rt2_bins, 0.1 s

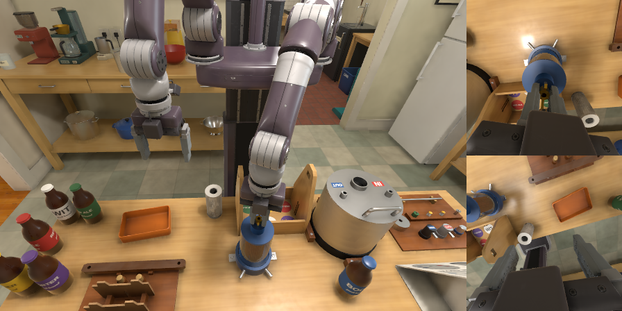R 426 -277 348, 0 0 -100, -12 -99 0, 94. L 533 -49 215, 0 1 -100, -30 -95 -1, 18. Base. Camera 851 -145 695, -76 6 -64, 6 100 2

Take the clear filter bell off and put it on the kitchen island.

0 128 128 128 128 128 128 0 128 131 138 128 128 131 255 128 128 128
